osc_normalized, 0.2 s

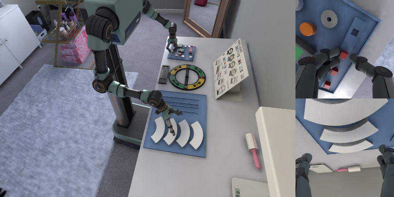R 470 -290 137, 55 0 -83, 0 100 0, 126, tips 0 -75 146, 12 74 147, -12 74 147. L 219 546 30, 0 1 -100, -90 -44 0, 18, tips 0 18 145, 12 -17 147, -12 -17 147. Base. Camera 584 -891 1121, -28 58 -77, 94 34 -8

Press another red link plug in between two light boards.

[0.000, 0.000, 0.000, 0.000, 0.000, 0.000, -1.00, 0.000, 0.000, 0.000, 0.000, 0.000, 0.000, 0.000, 0.000, 0.000, 0.000, 0.000, 0.000, 0.000, 0.000, 0.000, 0.84, 0.000, -0.012, 0.000, 0.000, 0.012, 0.000, 0.000, 0.017, 0.001, 0.000, 0.000, 0.000]
